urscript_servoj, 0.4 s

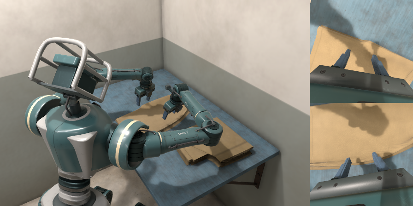R joints 78 46 -75 97 -89 74 -22, 514 -143 79, 15 38 -91, 95 -32 2, 64. L joints 97 4 -100 62 87 -94 -53, 560 46 86, 10 26 -96, 94 -34 1, 64. Torso joints 300. Base. Camera -509 -642 917, 72 41 -56, 46 -88 -5
servoj([1.3657, 0.8017, -1.3124, 1.6986, -1.5596, 1.2949, -0.3924]) # right
rq_move(106) # right
servoj([1.6882, 0.0725, -1.7415, 1.0826, 1.5205, -1.6486, -0.9256]) # left
rq_move(107) # left
set_torso([0.300])
set_base([0.000, 0.000, 0.0000])

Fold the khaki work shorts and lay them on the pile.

servoj([1.3221, 0.8453, -1.3184, 1.8564, -1.6805, 1.1847, -0.0893]) # right
rq_move(97) # right
servoj([1.6654, 0.0399, -1.7677, 0.9680, 1.4562, -1.5930, -1.1629]) # left
rq_move(97) # left
set_base([0.000, 0.000, -0.0004])
